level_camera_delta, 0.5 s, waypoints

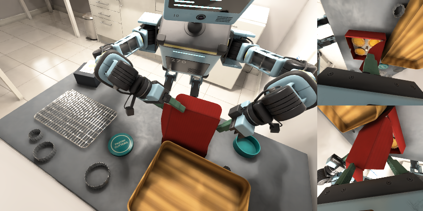R 76 435 376, 78 62 -3, -49 65 59, 92. L 249 467 316, -38 90 21, -50 -1 -87, 0. Base. Camera 628, 4 75 66, 100 -6 0

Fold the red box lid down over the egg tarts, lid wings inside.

R499500500500500500499 L515500491 B500500500
